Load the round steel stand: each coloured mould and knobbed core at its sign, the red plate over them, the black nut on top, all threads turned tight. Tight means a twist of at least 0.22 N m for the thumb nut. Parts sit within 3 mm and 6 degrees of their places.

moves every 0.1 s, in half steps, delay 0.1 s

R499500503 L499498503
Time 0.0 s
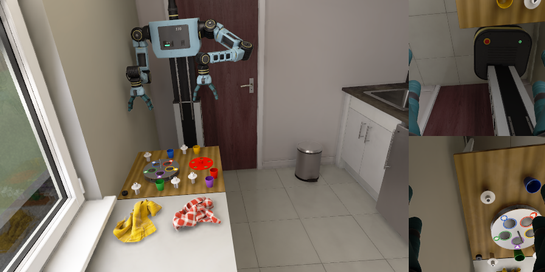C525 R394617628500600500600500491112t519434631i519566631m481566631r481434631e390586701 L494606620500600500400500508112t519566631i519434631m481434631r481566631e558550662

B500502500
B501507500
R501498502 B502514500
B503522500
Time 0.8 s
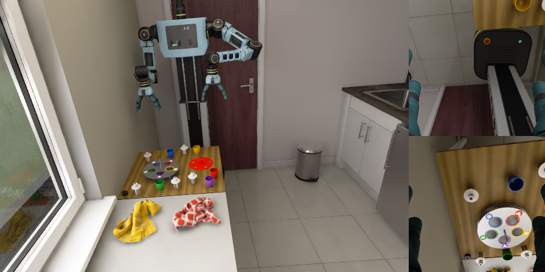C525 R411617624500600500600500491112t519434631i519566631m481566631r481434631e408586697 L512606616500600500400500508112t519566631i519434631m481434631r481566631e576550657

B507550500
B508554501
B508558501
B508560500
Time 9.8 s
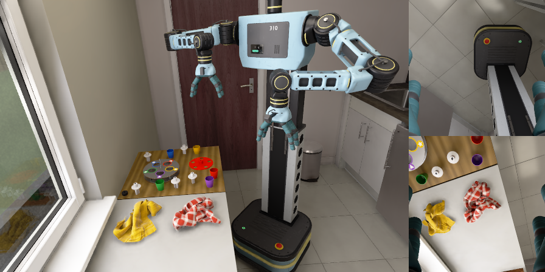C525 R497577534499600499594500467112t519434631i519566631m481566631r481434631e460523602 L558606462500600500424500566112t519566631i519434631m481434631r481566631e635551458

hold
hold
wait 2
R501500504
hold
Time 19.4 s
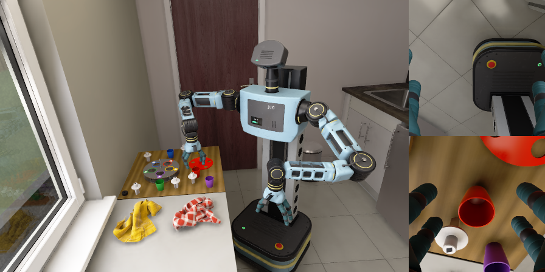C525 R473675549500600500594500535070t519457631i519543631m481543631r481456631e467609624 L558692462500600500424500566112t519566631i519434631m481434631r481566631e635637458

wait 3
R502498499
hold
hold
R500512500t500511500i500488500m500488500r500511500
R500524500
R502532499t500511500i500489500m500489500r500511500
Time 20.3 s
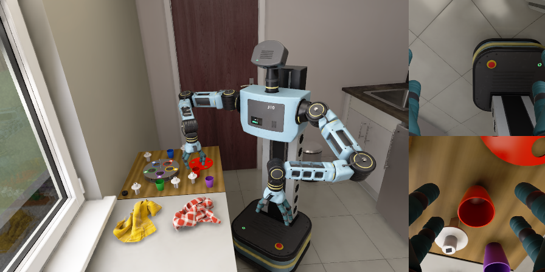C525 R473677549500600500594500535056t519464632i519536631m481536631r481463631e467610624 L558692462500600500424500566112t519566631i519434631m481434631r481566631e635637458

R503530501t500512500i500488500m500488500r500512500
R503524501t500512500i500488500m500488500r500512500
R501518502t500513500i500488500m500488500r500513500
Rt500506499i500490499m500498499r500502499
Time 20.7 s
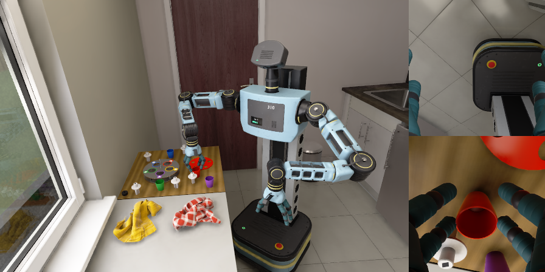C525 R473681548500600500594500535029t519478632i519523631m481528632r481472632e467611623 L558692462500600500424500566112t519566631i519434631m481434631r481566631e635637458

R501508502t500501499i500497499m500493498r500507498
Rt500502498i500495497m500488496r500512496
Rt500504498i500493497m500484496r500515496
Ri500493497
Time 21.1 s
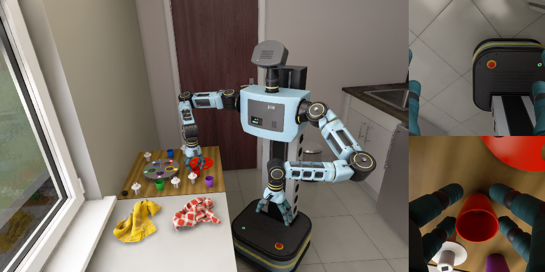C525 R473682548500600500594500535018t519482630i519517629m481527631r481473631e467611623 L558692462500600500424500566112t519566631i519434631m481434631r481566631e634637458

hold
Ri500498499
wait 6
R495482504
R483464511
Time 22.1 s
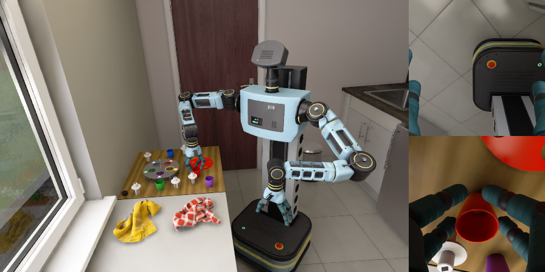C525 R473682548500600500594500535012t519484629i519512628m481527631r481473631e467611623 L558692462500600500424500566112t519566631i519434631m481434631r481566631e634637458

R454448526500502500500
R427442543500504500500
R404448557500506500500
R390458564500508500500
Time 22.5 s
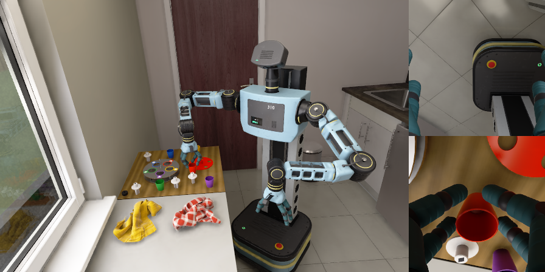C525 R465674553500600500594500533012t519484629i519512628m481527631r481473631e470608630 L558692462500600500424500566112t519566631i519434631m481434631r481566631e635637458

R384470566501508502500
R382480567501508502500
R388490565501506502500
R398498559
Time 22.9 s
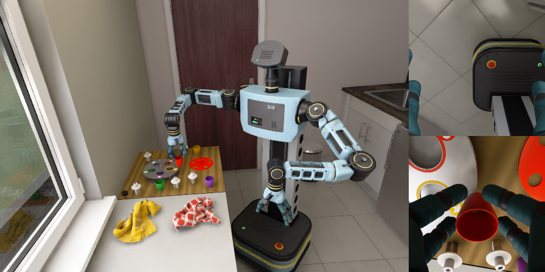C525 R445669564501600500596499529012t519484629i519512628m481527631r481473631e474606635 L558692462500600500424500566112t519566631i519434631m481434631r481566631e635637458

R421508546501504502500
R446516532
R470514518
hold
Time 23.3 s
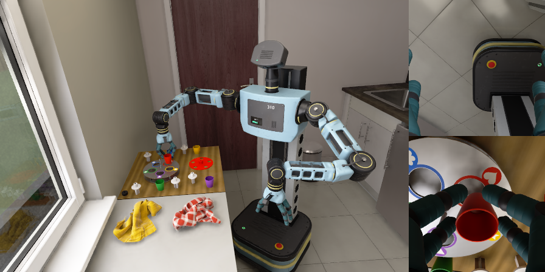C525 R432671571501600500596499527012t519484629i519512628m481527631r481473631e474606635 L558692462500600500424500566112t519566631i519434631m481434631r481566631e635637458

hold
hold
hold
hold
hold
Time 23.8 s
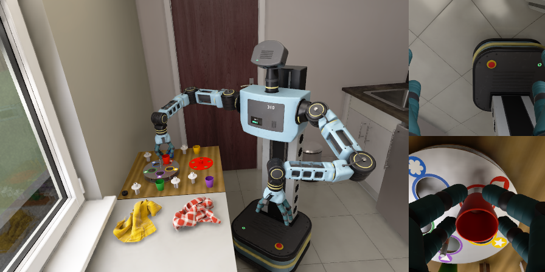C525 R431671572500600500596500527012t519484629i519512628m481527631r481473631e473606635 L558692462500600500424500566112t519566631i519434631m481434631r481566631e635637458

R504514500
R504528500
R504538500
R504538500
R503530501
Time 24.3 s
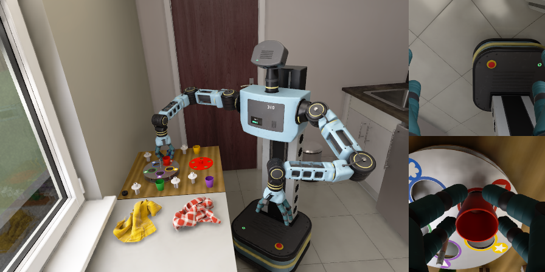C525 R432676571500600500596500527012t519484629i519512628m481527631r481473631e473607634 L558692462500600500424500566112t519566631i519434631m481434631r481566631e635637458

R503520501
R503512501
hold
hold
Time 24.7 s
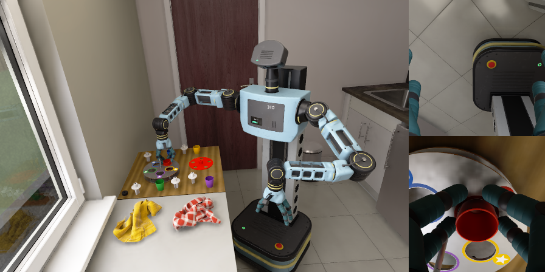C525 R432680571500600500596500527012t519484629i519512628m481527631r481473631e473607634 L558692462500600500424500566112t519566631i519434631m481434631r481566631e635637458

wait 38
Rt500499500i500502501m500487497r500513497
R500498500t500490502i500511503m500496499r500503499
R500494500t500478502i500525503m500510500r500490500
R501488502t500474502i500529503m500516500r500484500
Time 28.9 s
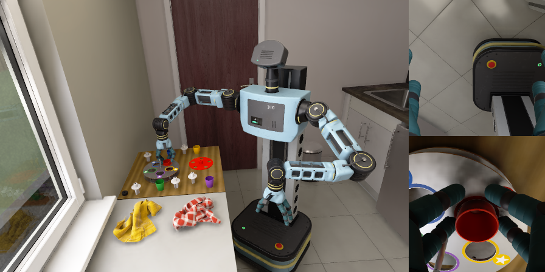C525 R432679571500600500596500527030t519475631i519521630m481529631r481471631e473607634 L558692462500600500424500566112t519566631i519434631m481434631r481566631e634637458

R503478507500502500500m500517500r500483500
R505466518500510500500m500511500r500490500
R510464537500534500500m500505500
R513466555500560500500m500501500e533492541
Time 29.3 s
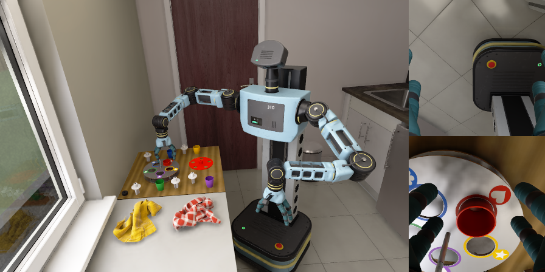C525 R432675574500600500598500521070t519457631i519543632m481544631r481456631e475606636 L558692462500600500424500566112t519566631i519434631m481434631r481566631e635637458

R512476564500582500500e536494544
R506482564500594500500e534494538
R498490565502600499500e531496535
R492496568502598499500
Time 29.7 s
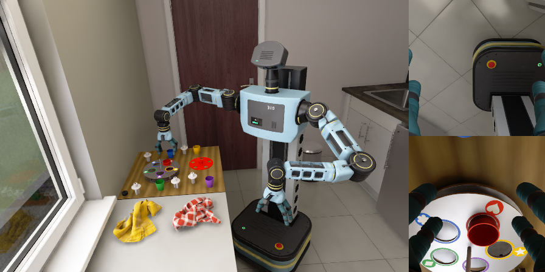C525 R433672585500600500596500470071t519456631i519543631m481544631r481456631e481605643 L558692462500600500424500565112t519566631i519434631m481434631r481566631e634638458

R489504571500588500500
R487510572500572500500
R491514559500548500500
R495518543
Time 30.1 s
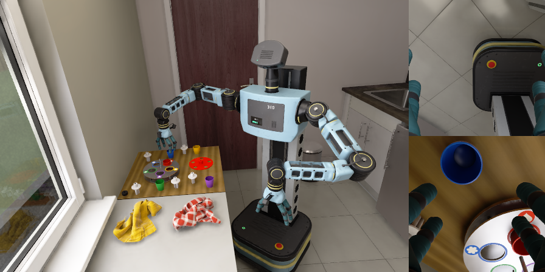C525 R430673596500600500573500432071t519456631i519543631m481544631r481456631e486604648 L558692463500600500424500566112t519566631i519434631m481434631r481566631e634637458

R501514523
hold
hold
hold
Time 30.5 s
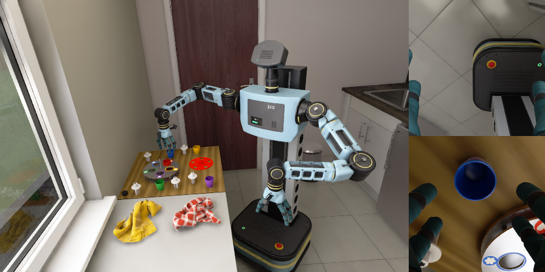C525 R430675599500600500571500429071t519456631i519543631m481544631r481456631e487603648 L558692462500600500424500566112t519566631i519434631m481434631r481566631e634637458

hold
R501512502t500511500i500489500m500489500r500512500
R501524502
R501532502t500511500i500489500m500489500r500512500
R501530502t500512500i500488500m500488500r500512500
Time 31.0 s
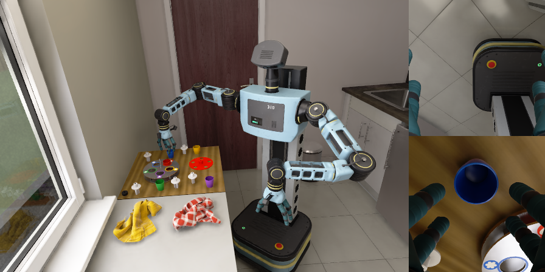C525 R430678599500600500571500429051t519467631i519534632m481535631r481467631e486604648 L558692462500600500424500566112t519566631i519434631m481434631r481566631e634637458

R503524501t500511500i500488500m500488500r500512500
R502518499t500503499i500495499m500495499r500505499
Rt500505498i500491497m500492498r500507498
Rt500508497i500486496m500490497r500510497
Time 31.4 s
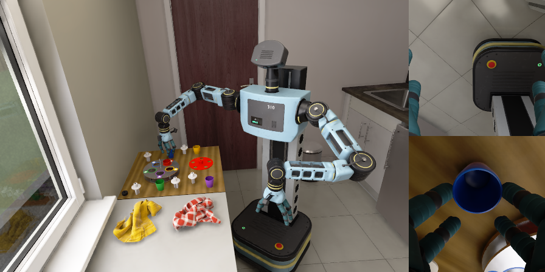C525 R430682599500600500571500429039t519472631i519528631m481525631r481476631e485604647 L558692462500600500424500566112t519566631i519434631m481434631r481566631e634637458

Rt500509498m500490497r500510497
Rt500510498i500485497m500492498r500509498
Rr500505499
hold
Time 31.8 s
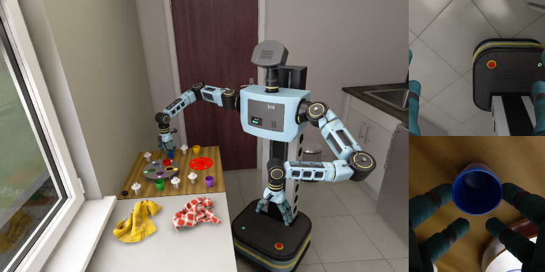C525 R430682599500600500571500429038t519473631i519527631m481515628r481486628e485604647 L558692462500600500424500566112t519566631i519434631m481434631r481566631e634637458

R499490498
R496470491500504500500
R485450467500514500500
R469438437500532500500
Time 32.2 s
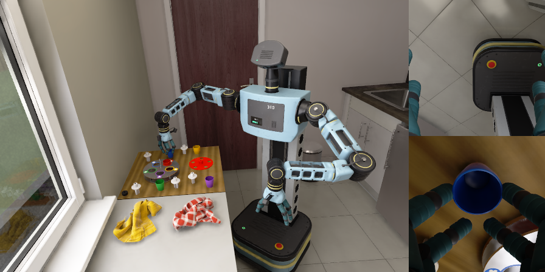C525 R429678597500600500569500428038t519474631i519528631m481514628r481487628e485604647 L558692463500600500424500566112t519566631i519434631m481434631r481566631e634637458

R454440409500550500500
R444450389500564500500
R444466382501566502500
R447482385501562502500
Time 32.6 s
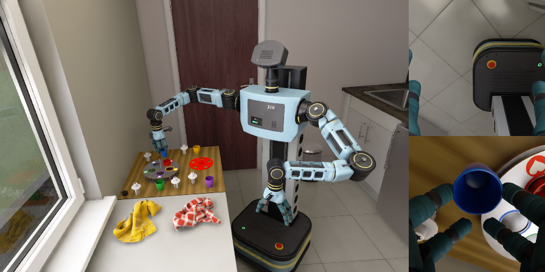C525 R420670581501600500543500410038t519474631i519528631m481514628r481487628e474606635 L558692462500600500424500566112t519566631i519434631m481434631r481566631e634637458

R455496402501546502500
R468510424499528503500
R482514453
R491510478
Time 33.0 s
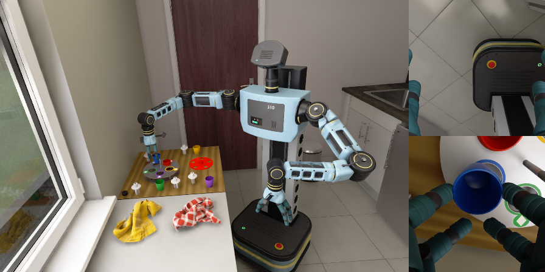C525 R414671567500600500523500403038t519474631i519528631m481514628r481487628e466608622 L558692462500600500424500566112t519566631i519434631m481434631r481566631e635637458

hold
hold
R503500501
hold
hold
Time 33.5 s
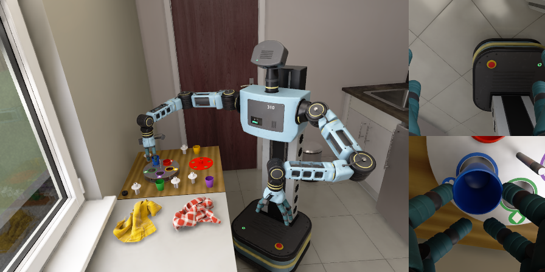C525 R413671566500600500523500403038t519474631i519528631m481514628r481487628e466609622 L558692462500600500424500566112t519566631i519434631m481434631r481566631e635637458

hold
R502512499
R502528499
R502538499
R502536499
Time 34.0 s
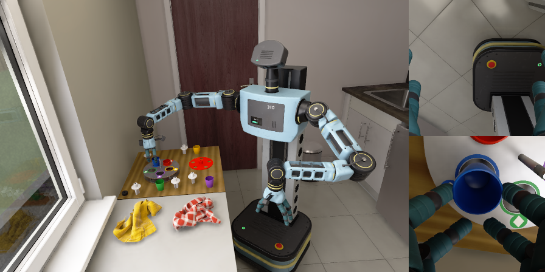C525 R413675566500600500523500403038t519474631i519528631m481514628r481487628e466609621 L558692462500600500424500566112t519566631i519434631m481434631r481566631e635637458

R503530501
R503520501e495498493
R503512501
R502504499
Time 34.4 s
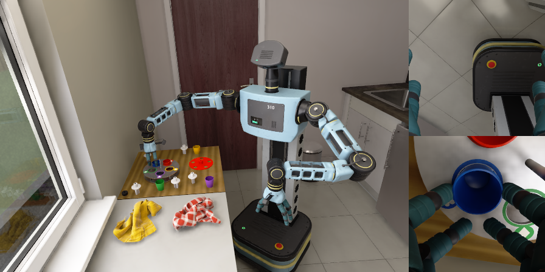C525 R413679566500600500523500403038t519474631i519528631m481514628r481487628e465610620 L558692462500600500424500566112t519566631i519434631m481434631r481566631e635637458

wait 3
R503500501t500505499i500492498
R503498501t500501500i500501500
R503494501t500498500i500502500m500502500r500498500
R502488499t500496500i500504500m500505500r500495500
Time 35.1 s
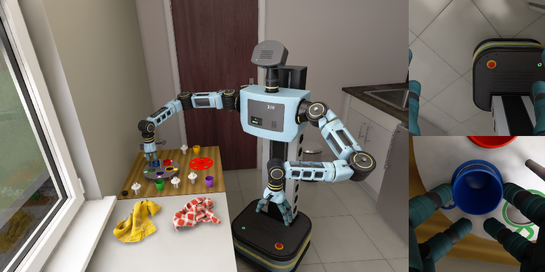C525 R413679566500600500523500403041t519473631i519530631m481514628r481487628e465609620 L558692462500600500424500566112t519566631i519434631m481434631r481566631e635637458

R503470497t500489500i500510500m500517502r500482502
R508450488500500500500t500481500i500518500m500525503r500473503
R522432462t500487500i500512499m500523502r500476502
R538426432500496500500t500494500i500506499m500516501r500483501
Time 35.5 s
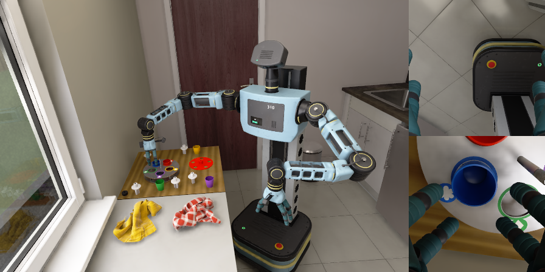C525 R414673563500600500523500403070t519456631i519543631m481535631r481465631e465608621 L558692462500600500424500566112t519566631i519434631m481434631r481566631e635637458

R556434407500494500500i500501500
R573448394500492500500m500504500
R587464393500490500500
R597476396499490498500e484496448
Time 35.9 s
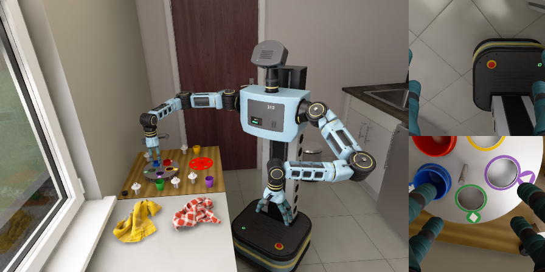C525 R425663547499600500527500404071t519456631i519544631m481543631r481457631e463607614 L558692462500600500424500566112t519566631i519434631m481434631r481566631e635637458

R606486403499488498500m500501500r500499500e486496447
R611494410499488498500e488498447
R618500418499488498500e490498452
R624508426499488498500
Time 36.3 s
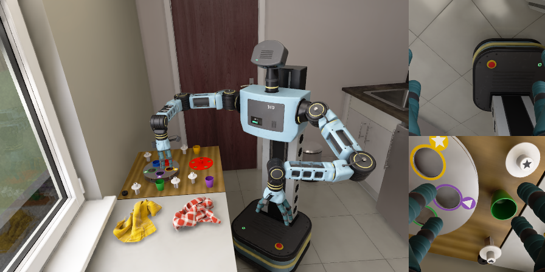C525 R443662531500600500533501406071t519456631i519544631m481543631r481457631e461607606 L558692462500600500424500566112t519566631i519434631m481434631r481566631e635637458

R630514437499488498500
R633518446499488498500
R635524456499490498500
R635530467499490498500
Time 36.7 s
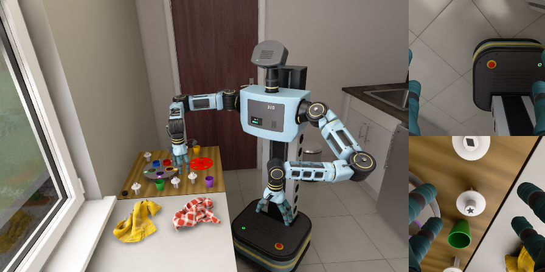C525 R465665521500600501539501408071t519456631i519544631m481543631r481457631e460608598 L558692462500600500424500566112t519566631i519434631m481434631r481566631e635637458

R629538478
R617542487499494498500
R588544494
R560540500e502512478
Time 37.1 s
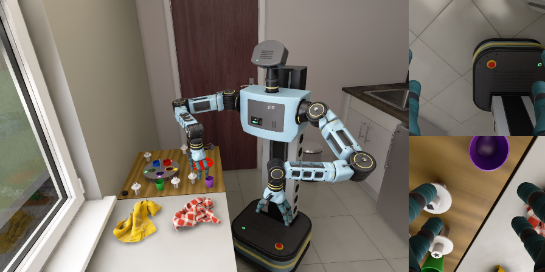C525 R484672518500600500542501409071t519456631i519544631m481543631r481457631e460612590 L558692462500600500424500566112t519566631i519434631m481434631r481566631e635637458

R531526503
R514514503
hold
hold
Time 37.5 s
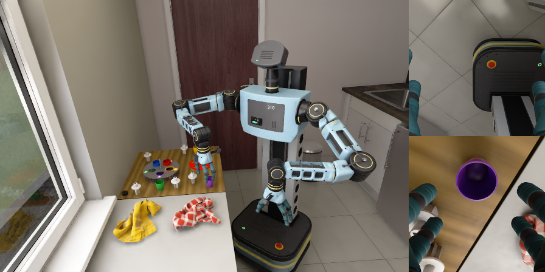C525 R488675518500600500543500410071t519456631i519544631m481543631r481457631e460612589 L558692462500600500424500566112t519566631i519434631m481434631r481566631e635637458

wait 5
R499498503
hold
hold
hold
R500512500t500506500i500495500m500494500r500506500
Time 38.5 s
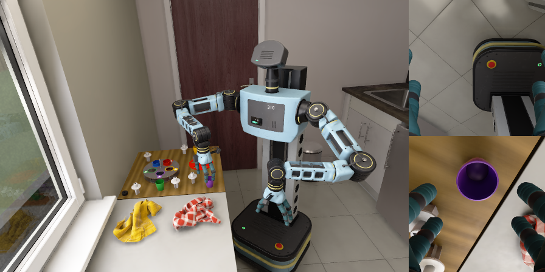C525 R488675518500600500543500410071t519456631i519544631m481543631r481457631e460612590 L558692462500600500424500566112t519566631i519434631m481434631r481566631e635637458

R500524500t500512500i500489500m500488500r500512500
R501532502t500512500i500489500m500488500r500512500
R501532502t500512500i500489500m500488500r500512500
R501526502t500512500i500488500m500488500r500512500
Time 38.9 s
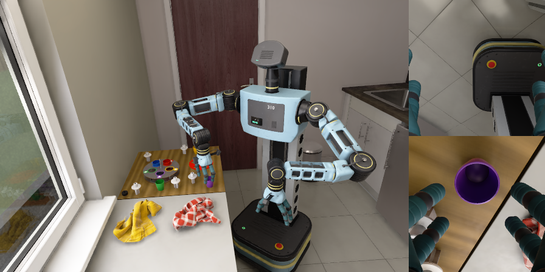C525 R488679518500600500543500410051t519468631i519535631m481533631r481467631e461614589 L558692462500600500424500566112t519566631i519434631m481434631r481566631e635637458

R501520502t500505500i500488500m500490500r500510500
Rt500502500i500498500m500495500r500505500
Rt500502500i500497499
Rt500507499i500493498m500495499r500505499
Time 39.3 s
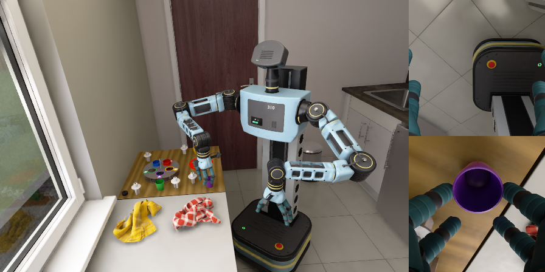C525 R488682518500600500543500410040t519473631i519529632m481524631r481476631e461615589 L558692462500600500424500566112t519566631i519434631m481434631r481566631e635637458

Rt500510498i500486497m500490497r500510497
Rt500510497i500485496m500489496r500511496
Ri500485496m500492497r500508497
R500490500
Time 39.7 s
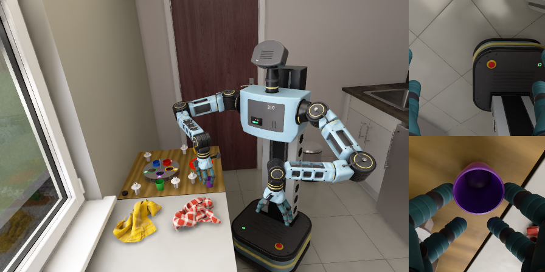C525 R488682518500600500543500410038t519475631i519529631m481515628r481485628e461615589 L558692462500600500424500566112t519566631i519434631m481434631r481566631e635637458

R500470500m500499500r500501500
R489444504
R473418513
R448408520
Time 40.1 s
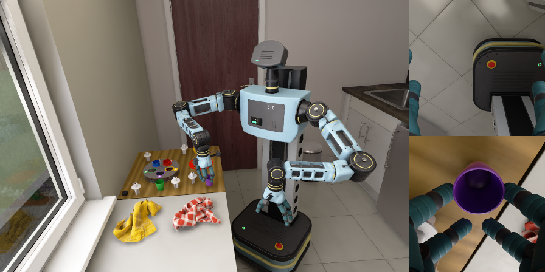C525 R486676518500600500543500410038t519475631i519529631m481513628r481487628e460613591 L558692462500600500424500566112t519566631i519434631m481434631r481566631e635637458

R424414530
R401432538500498500500
R388452543
R380472545e505484556
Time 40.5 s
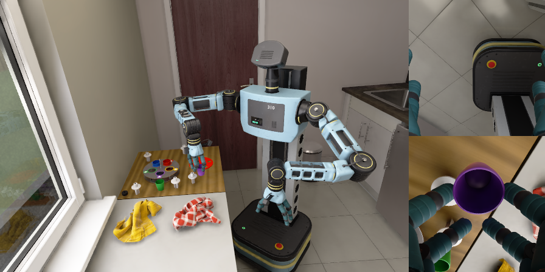C525 R473663523501600500543500410038t519475631i519529631m481513628r481487628e460608600 L558692462500600500424500566112t519566631i519434631m481434631r481566631e635637458

R378488545501498502500e506488543
R376500546
R375510549501498502500
R377518548
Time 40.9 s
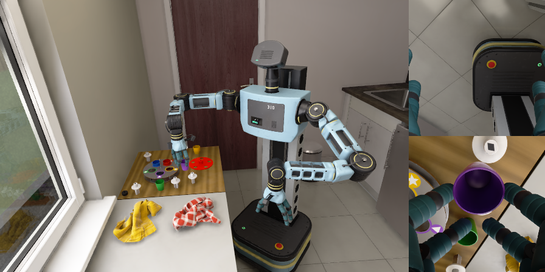C525 R453661531501600500544499410038t519475631i519529631m481513628r481487628e461607608 L558692462500600500424500566112t519566631i519434631m481434631r481566631e635637458

R377524548501498502500
R384532545
R394536541
R414538533
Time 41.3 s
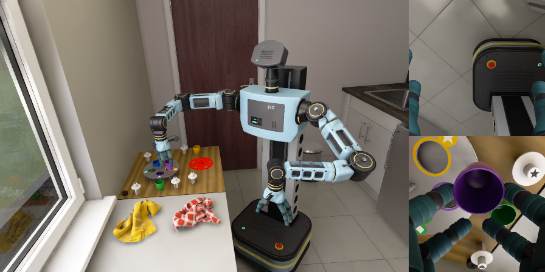C525 R432665538501600500545499411038t519475631i519529631m481513628r481487628e462608609 L558692462500600500424500566112t519566631i519434631m481434631r481566631e635637458

R438536524
R463526514
R483516507
hold
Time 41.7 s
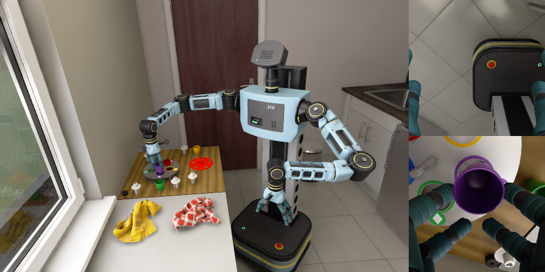C525 R422671542501600500545500411038t519475631i519529631m481513628r481487628e461610607 L558692462500600500424500566112t519566631i519434631m481434631r481566631e635637458

hold
hold
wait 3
R504498500
hold
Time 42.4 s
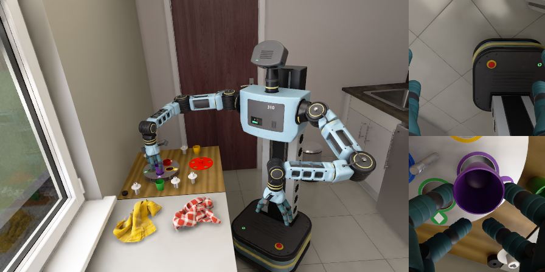C525 R422671542500600500545500411038t519475631i519529631m481513628r481487628e461610607 L558692462500600500424500566112t519566631i519434631m481434631r481566631e635637458

hold
hold
R501514502
R501528502
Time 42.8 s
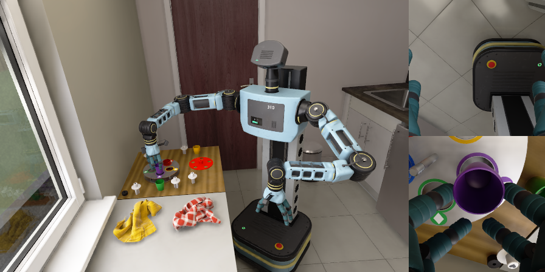C525 R422672542500600500545500411038t519475631i519529631m481513628r481487628e461610607 L558692462500600500424500566112t519566631i519434631m481434631r481566631e635637458

R501538502
R500538500
R501530502e500504496
R503522501e497498493
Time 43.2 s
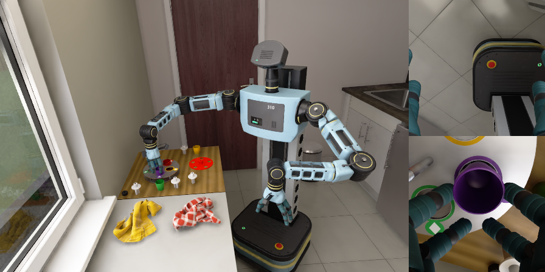C525 R422678542500600500545500411038t519475631i519529631m481513628r481487628e461612607 L558692462500600500424500566112t519566631i519434631m481434631r481566631e635637458

Re498496494
hold
hold
hold
Rt500507499i500489498
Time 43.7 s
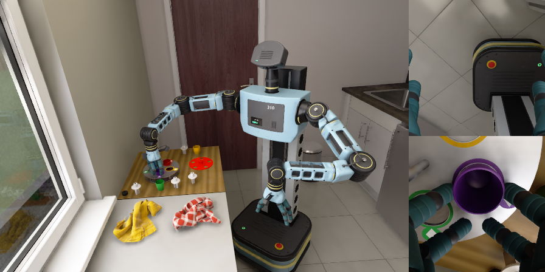C525 R422680542500600500545500411038t519475631i519529631m481513628r481487628e461611606 L558692462500600500424500566112t519566631i519434631m481434631r481566631e635638458

R501496502t500502500i500496500
R501492502t500499500i500501500m500501500r500499500
R502488499t500497500i500503500m500503500r500497500
R503474490500498500500t500495500i500505500m500506501r500494501
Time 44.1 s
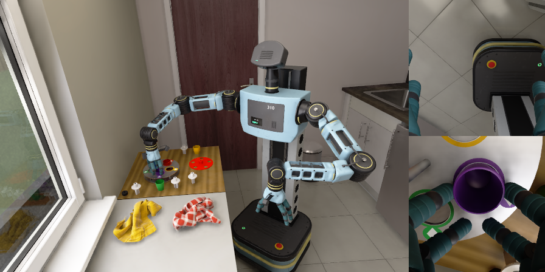C525 R422679542500600500545500411042t519473631i519531632m481514628r481486628e461611607 L558692462500600500424500566112t519566631i519434631m481434631r481566631e635638458

R506462476500494500500t500483500i500517500m500523503r500477503
R511458444500482500500i500515500m500526503r500474503
R517464412500472500500i500509499m500523502r500477502
R521478393500468500500i500502499
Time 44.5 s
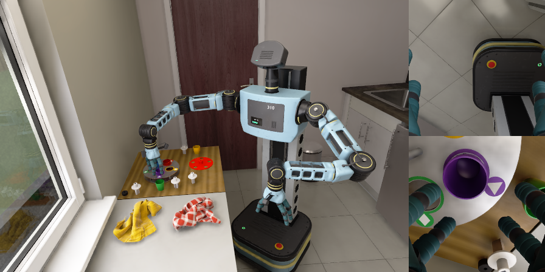C525 R423673534501600500552500415071t519457631i519545632m481537631r481463631e460610601 L558692463500600500424500566112t519566631i519434631m481434631r481566631e635638458

R521494393499470503500t500499500m500507500r500493500
R517510416499478503500
R513520446
R509516473498494501500
